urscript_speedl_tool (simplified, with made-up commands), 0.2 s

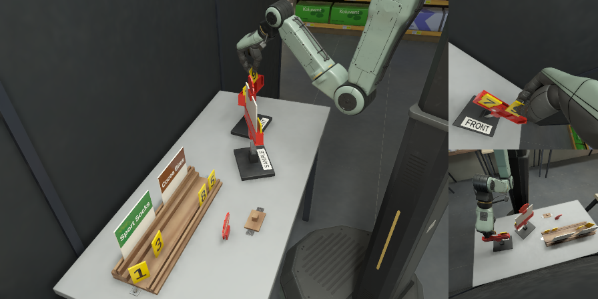R 71 567 1212, 12 97 20, -80 -2 60, 0, tips 19 45 148, 30 62 150, 8 65 149, -14 52 67. Base. Camera 843, -4 62 79, 100 6 0

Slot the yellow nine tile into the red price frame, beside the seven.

speedl(in_tool([-0.001, 0.000, 0.006, 0.00, 0.00, 0.00]), a=5)
rq_move(255)
set_thumb([0.000, 0.000, 0.000])
set_index([0.000, 0.000, 0.000])
set_middle([0.000, 0.000, 0.000])
set_ring([0.000, 0.000, 0.000])
set_base([0.000, 0.000, 0.00])
